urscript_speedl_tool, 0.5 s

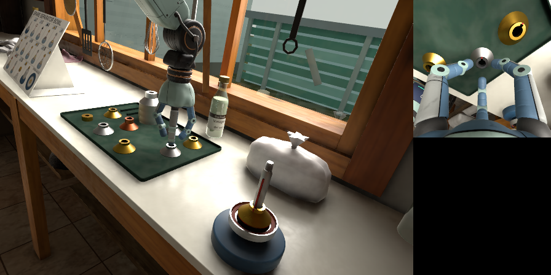R -45 294 626, 0 100 -1, 88 0 -47, 38, tips 0 -27 147, 23 14 147, -23 14 146. Base. Camera 351, 7 41 91, 99 -16 0

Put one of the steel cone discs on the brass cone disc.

speedl(in_tool([-0.001, -0.002, 0.043, 0.02, 0.00, 0.00]), a=5)
rq_move(186)
set_thumb([0.000, 0.000, 0.000])
set_index([0.000, 0.000, 0.000])
set_middle([0.000, 0.000, 0.000])
set_base([0.000, 0.000, 0.000])
